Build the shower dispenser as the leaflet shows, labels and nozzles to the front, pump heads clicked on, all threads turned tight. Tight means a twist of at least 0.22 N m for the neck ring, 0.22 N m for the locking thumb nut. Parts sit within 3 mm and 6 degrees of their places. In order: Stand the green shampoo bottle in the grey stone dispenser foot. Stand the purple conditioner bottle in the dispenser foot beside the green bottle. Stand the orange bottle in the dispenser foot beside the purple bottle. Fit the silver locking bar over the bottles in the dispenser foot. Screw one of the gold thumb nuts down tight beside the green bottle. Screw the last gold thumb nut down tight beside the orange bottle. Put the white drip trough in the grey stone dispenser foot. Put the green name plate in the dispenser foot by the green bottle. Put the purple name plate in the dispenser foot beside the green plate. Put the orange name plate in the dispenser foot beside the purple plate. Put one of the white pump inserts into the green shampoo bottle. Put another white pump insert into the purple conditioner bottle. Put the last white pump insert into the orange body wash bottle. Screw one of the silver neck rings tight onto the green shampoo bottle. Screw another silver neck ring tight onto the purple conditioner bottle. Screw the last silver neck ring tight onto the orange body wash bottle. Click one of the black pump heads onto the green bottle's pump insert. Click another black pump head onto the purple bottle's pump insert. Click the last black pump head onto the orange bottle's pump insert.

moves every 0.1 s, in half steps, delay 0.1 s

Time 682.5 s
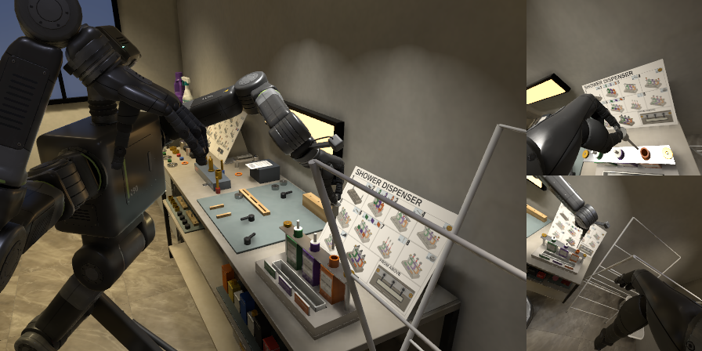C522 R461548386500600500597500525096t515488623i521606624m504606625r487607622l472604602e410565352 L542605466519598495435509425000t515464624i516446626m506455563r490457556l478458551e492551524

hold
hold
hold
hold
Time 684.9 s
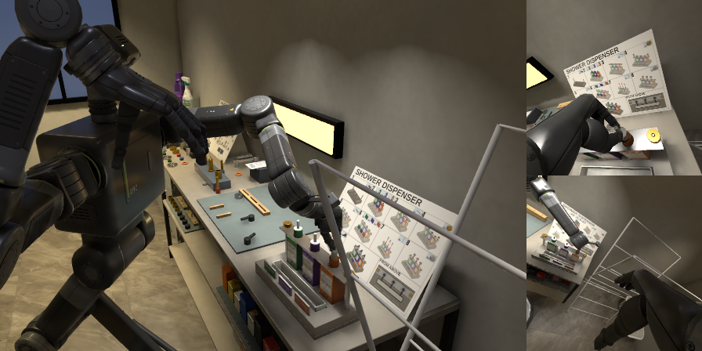C522 R461548386500600500597500525096t515488623i521606624m504606625r487607622l472604602e410565352 L542637465520598495434510426000t515464624i516446626m506455563r490457556l478458551e495567520

L498522502
L498504502
hold
hold
Lt502492498i502509497
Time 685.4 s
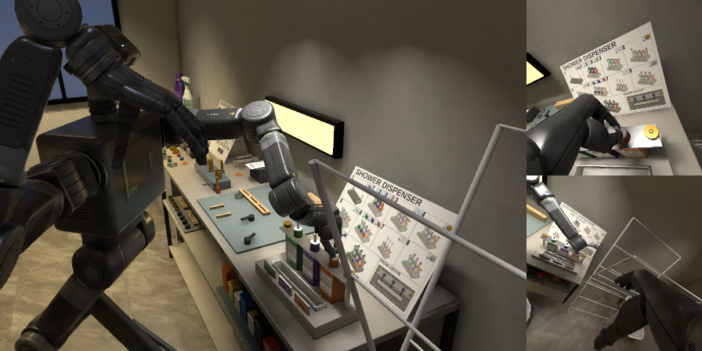C522 R461548386500600500597500525096t515488623i521606624m504606625r487607622l472604602e410565352 L542640465520598495434510426000t515464624i517445626m506455563r490457556l478458551e496569520

Lt501497499i501503499
Lt500501500i500499500
Lt500501500i499499500
Lt500502500i499498500
Lt500502500i500498500
Lt500506500i499493499m500500502r500501501l500501501
Lt500506500i499491499m500499504r500501502
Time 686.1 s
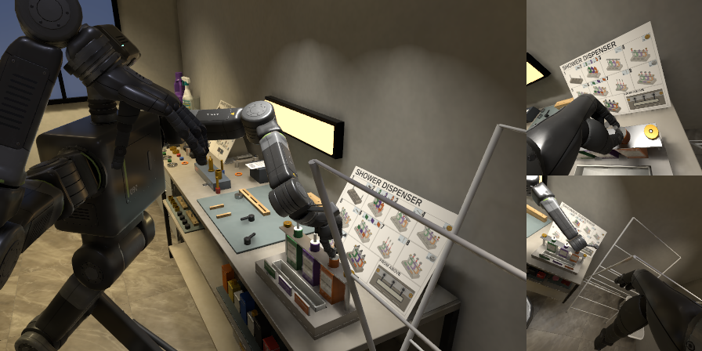C522 R461548386500600500597500525096t515488623i521606624m504606625r487607622l472604602e410565352 L542640465520598495434510426003t515467624i516443626m506455563r490457556l478458551e496569520

Lt500504500m500501505r500502506l501502505
Lt499500500i500497500m500502507r500501504l501501504
L498496504t500499500r500501506l501502503
L498482504m500501504r500501505l500500504
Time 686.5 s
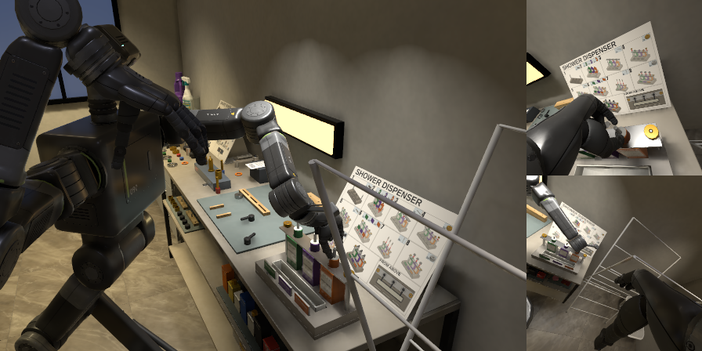C522 R461548386500600500597500525096t515488623i521606624m504606625r487607622l472604602e410565352 L542640465520598495434510426011t515471624i515435625m506456570r490459561l479461555e496569520

L500468502m500500502r500502503
L498462502m500500502r500500502e498478500
L498466504r500500501e496474498
L498478504e498488500
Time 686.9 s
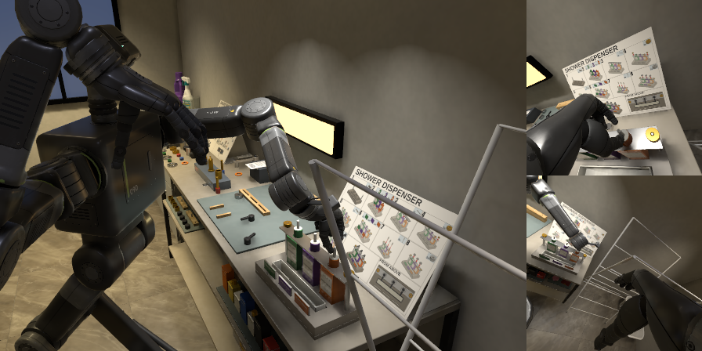C522 R461548386500600500597500525096t515488623i521606624m504606625r487607622l472604602e410566352 L542634465520598495434510426010t515471624i516435625m506457573r490460565l478461559e495565521

Le500498498
hold
hold
hold
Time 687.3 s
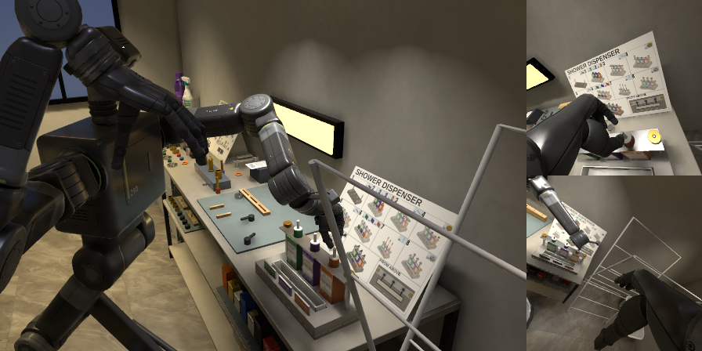C522 R461548386500600500597500525096t515488623i521606624m504606625r487607622l472604602e410565352 L542633465520598495434510425010t515471624i516435625m506457574r490460566l478460559e495565521

Lt500504501i500494501m500500504
Lt500517502i501483502m499496521
Lt500531501i504470501m498475542
Lt500534498i504469498m499452544
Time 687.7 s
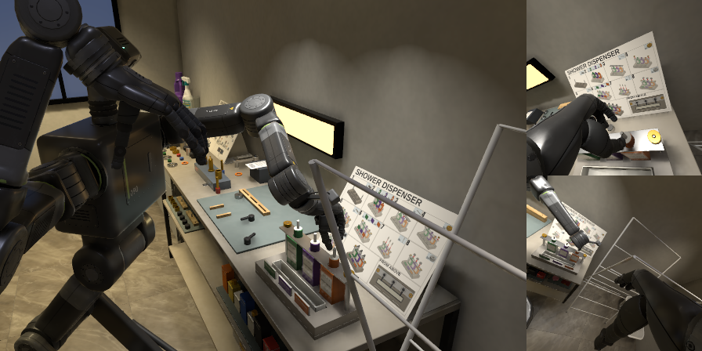C522 R461548386500600500597500525096t515488623i521606624m504606625r487607622l472604602e410565352 L542632465520598495434510425039t515488626i517417628m505451599r490460566l478460559e495565521

Lt500525497i506478497m501444527
Li505489497m502465507
Lm501482500
hold
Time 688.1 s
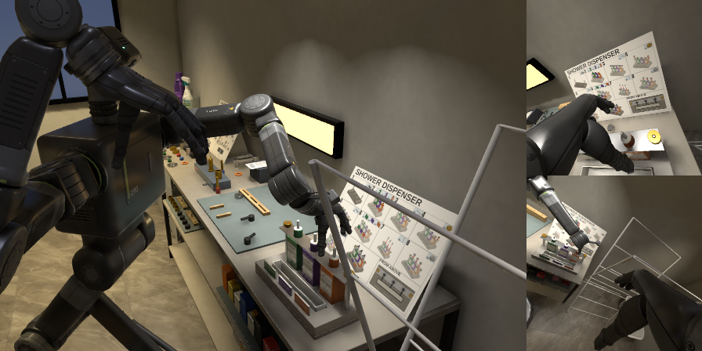C522 R461548386500600500597500525096t515488623i521606624m504606625r487607622l472604602e410565352 L542632465520598495434510425096t515512623i523397625m506397625r490460566l478460559e495565521

hold
L485500525t500499500i500497499m500500499
L470504551500498502500t500497501i500498500m500503500
L456508576
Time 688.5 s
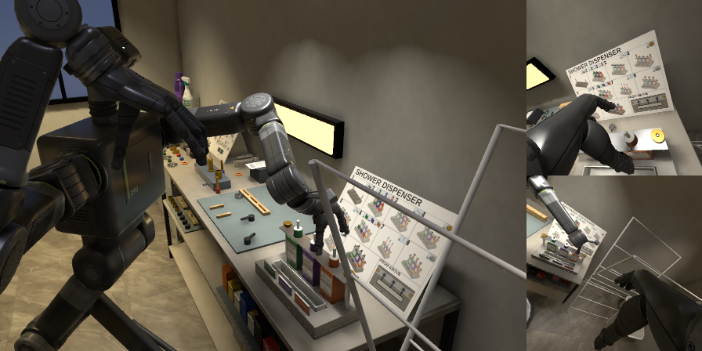C522 R461548386500600500597500525096t515488623i521606624m504606625r487607622l472604602e410565352 L539633470520598495434510425096t515511623i523397625m506395625r490460566l478460559e496564526

L448510592500498504500t500497501i500501500m500503500e506484582
L443510599500496504500m500502500e502484586
L443512599500494504500t500497501i500503501e496484582
L443514599500494506500t500496501i500502500e494494584
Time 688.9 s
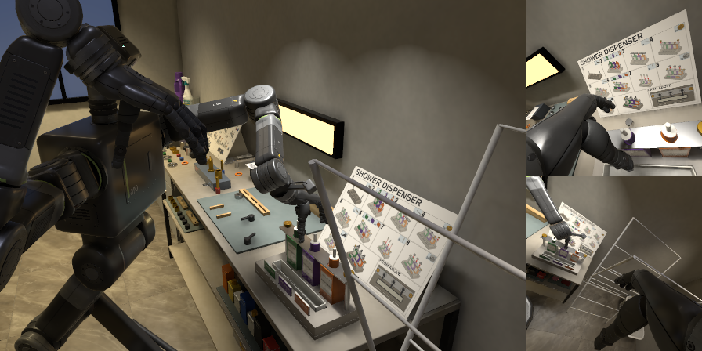C522 R461548386500600500597500525096t515488623i521606624m504606625r487607622l472604602e410565352 L528636490518598495436508424095t515508624i523399625m506398625r490460566l478460559e497560544

Re498500500 L443514597502494506500t500492502i500503501m500503500r500500499l501500499e492500584
L445510600502492504500t500498500i500502500m500504500r500500501l501500501e486500583
L445520604502492506500t500499500i500501500m500501500r500499500l500501500e480502581
L447514602500492504500t500503499i500499499m500501500r500500501l500500501
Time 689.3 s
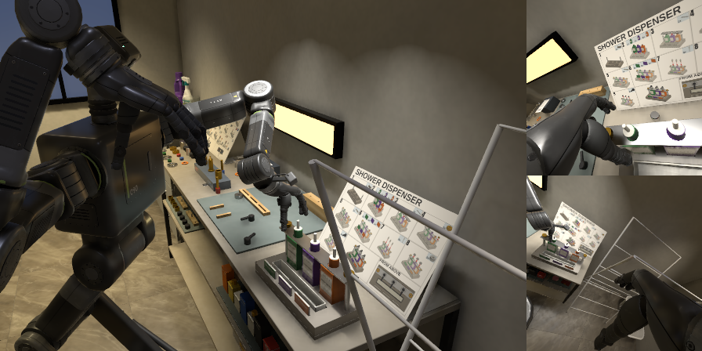C522 R461548386500600500597500525096t515488623i521606624m504606625r487607622l472604602e410566352 L516639511515599496440506421087t515503625i523402626m506401625r490460566l479461559e494561563

L447514600500490504500t500499499i501503499m500505500
L449514600500488504500m500505500
L449516602500488506500t500497500i500505500m500505500e456512590
L451518602500486506500t500499500i500501500m501500500
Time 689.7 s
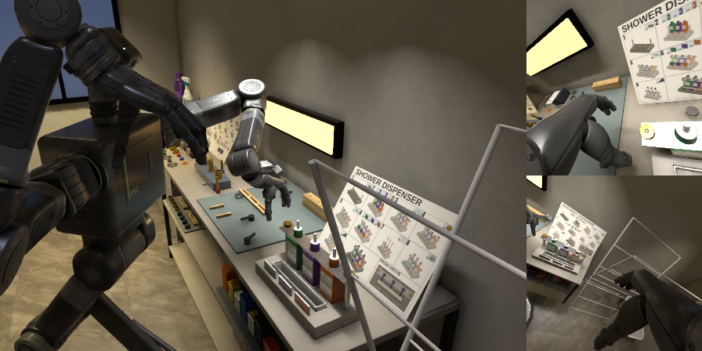C522 R461548386500600500597500525096t515488623i521606624m504606625r487607622l472604602e410566352 L505643532512599497446504416081t515502624i524405625m506406625r490460567l479461560e486563582

L451518602500484504500t500495501i500503501m500502500r500500499l500500499e435538601
L453520600500484504500t500499500i500503500m500502500l500501500e423554603
L455520602500482504500t500497500i500505500m500505500e405550600
L457520602500480504500m500504500e394544589
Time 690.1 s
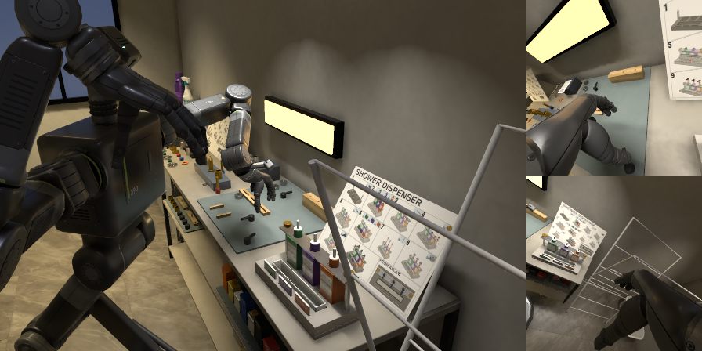C522 R461548386500600500597500525096t515488623i521606624m504606625r487607622l472604602e410565352 L495647553510599497456502410075t515499625i524410625m506409625r490460566l479461560e469572604

L457522602500478504500t500497500i500504500m500505500e382546579
L459522602500476504500t500497500l500499500e375540566
L459524604500474504500i500504500m500504500
L463524602500472504500t500497500i500502500
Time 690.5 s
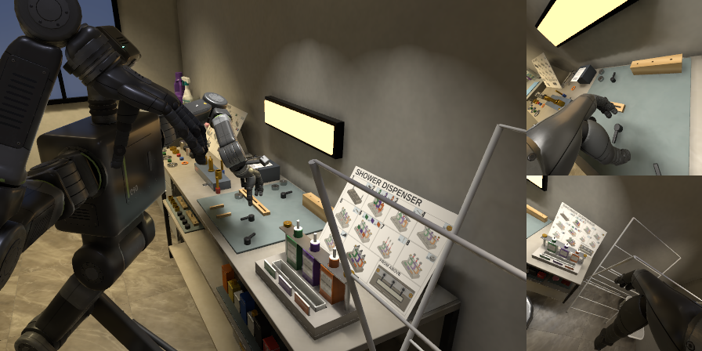C522 R461548387500600500597500525096t515488623i521606624m504606625r487607622l472604602e410565352 L486652575507600498472500404067t515496625i524414625m506414626r490460566l478461560e442580618

L467526605500470504500t500497500i500503500m500503500
L469526605500466504500
L471528605500464504500t500497500i500503500m500503500
L473528603500464504500t500497500
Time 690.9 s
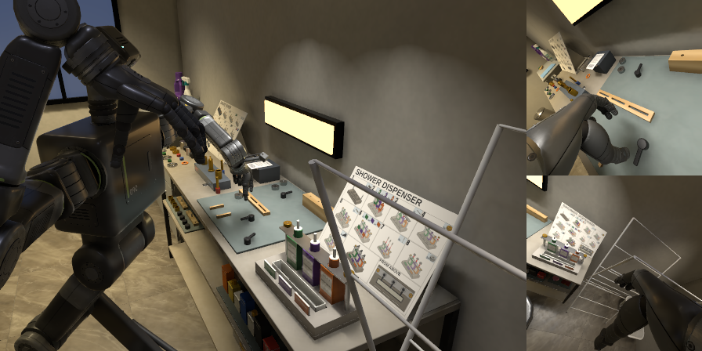C522 R461547387500600500597500525096t515488623i521606624m504606625r487607622l472604602e410565352 L478658598505600498496498400061t515493625i524417625m506417626r490460566l478461560e421582622

L473528603500464504500t500497500i500504500m500504500e444504499
L471528605502462504500t500497500i500503500e454506500
L473528603502462504500t500496500i500504500m500504500e466506500
L473528603502464504500i500502500e478504501
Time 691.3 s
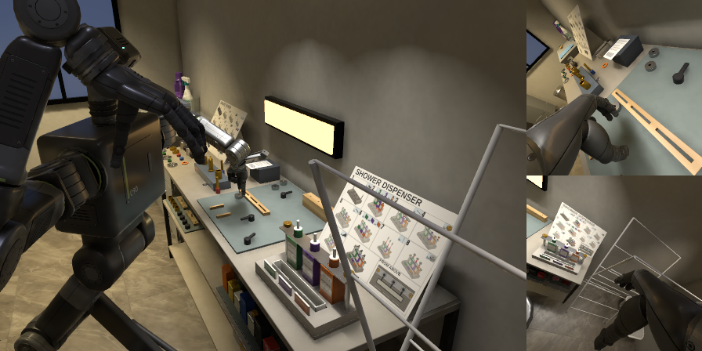C522 R461547387500600500597500525096t515488623i521606624m504606625r487607622l472604602e410566352 L472664620502600499524499403053t515489625i524421625m506421626r490460566l478461560e411583622

L475528597502466502500t500496500i500502500e488502501
L481528573502474502500t500500499e500500502
Re500498500 L488524549502482502500t500496499i500503499m500503499l501500499e508504500
L495514524502490502500t500498500i500501500m500501500l501500500
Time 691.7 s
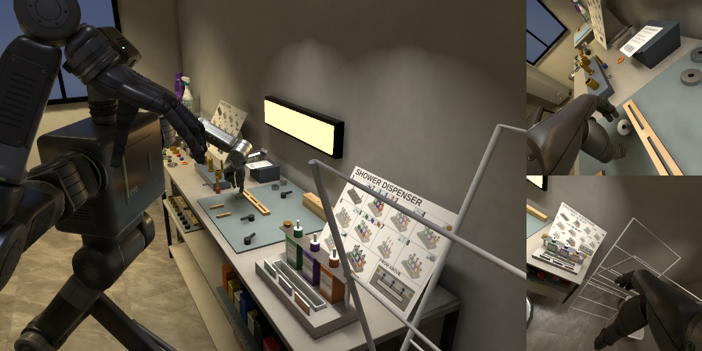C522 R461547387500600500597500525096t515488623i521606624m504606625r487607622l472604602e410566352 L467670637500600500542500409047t515486624i524424625m506423625r490460566l479461559e410584622

Lt500497500i500501500m500501500
L500500498500500500500t500499500i500499500m500499500
Li500499500
L502498498
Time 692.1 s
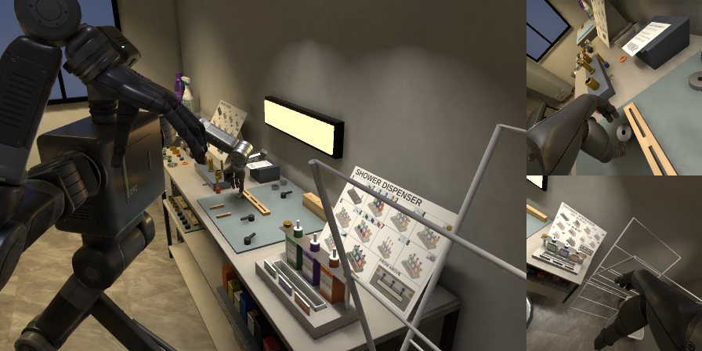C522 R461548387500600500597500525096t515488623i521606624m504606625r487607622l472604602e410566352 L467671638500600500544500410044t516483624i524424625m506424625r490460566l479461560e411584622

hold
hold
L504498496
L506498494
hold
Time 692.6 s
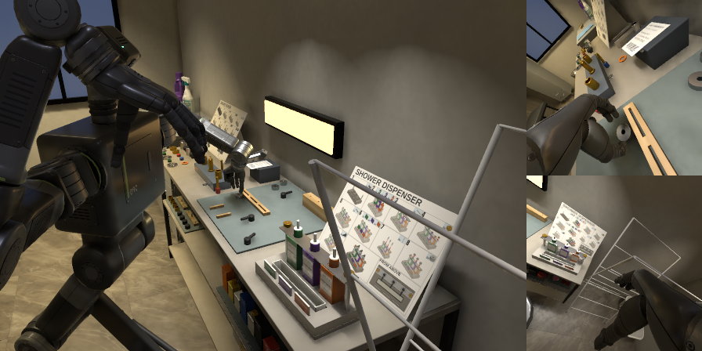C522 R461547387500600500597500525096t515488623i521606624m504606625r487607622l472604602e410566352 L468671637500600500544500410045t516483624i524423625m506423625r490460566l479461560e411584622

hold
L502502498
L502514498
L500528498
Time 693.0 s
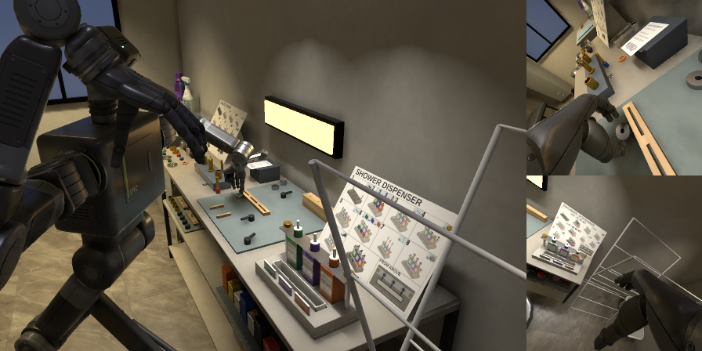C522 R461547387500600500597500525096t515488623i521606624m504606625r487607622l472604602e410566352 L468672637500600500544500410045t516483624i524423625m506423625r490460566l479461560e412584622

L500534500e534488504
L502532498e536482504
L502518498e526490501
L502506498
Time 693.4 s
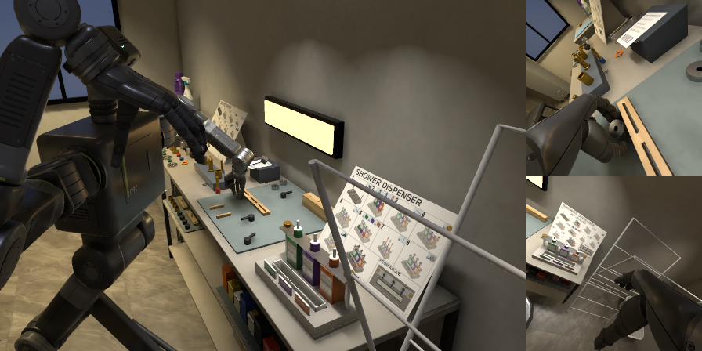C522 R461547387500600500597500525096t515488623i521606624m504606625r487607622l472604602e410565352 L468679637500600500544500410045t515483624i524423625m506423625r490460566l479461560e419581622

hold
Lt500498500i500503500m500502500
Lt500492500i500508500m500508500
Lt500496500i500502500m500502500
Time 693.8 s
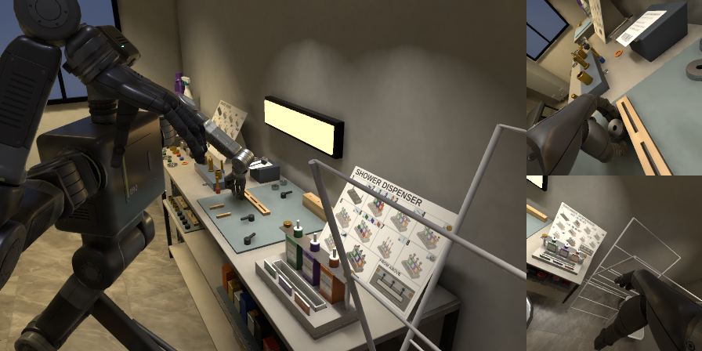C522 R461547387500600500597500525096t515488623i521606624m504606625r487607622l472604602e410565352 L468679637500600500544500410040t516481624i524426625m506426625r490460566l479461560e419581622

L502498498t501482497i499508499m500507498r500500498l500500498
Lt502469490i498516496m500514495r500500497
Lt504461483i498521494m499520492r500500497l500500497
L500496498t504465484r500500497
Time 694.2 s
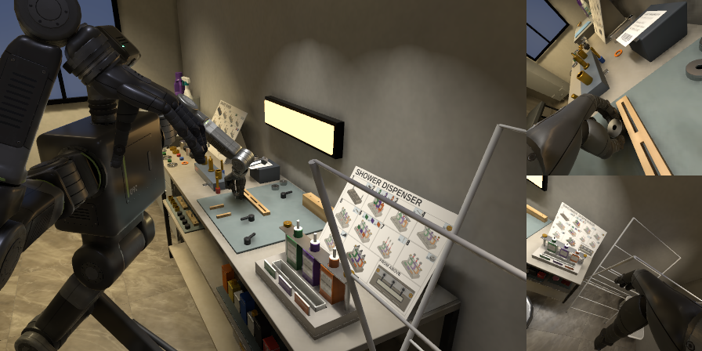C522 R461548387500600500597500525096t515488623i521606624m504606625r487607622l472604602e410565352 L468679637500600500544500410027t516472623i523430625m506429624r490460563l479461557e419581622

L500484498t503465484i498521493m500521492r500500497l501500498
L502472500t503468486i498519494m500519493r500500497l501499498
L502470500t502471489i498517495m500518494r500500497l500499498
L500472498t502475491i498514496m500514495l500500498
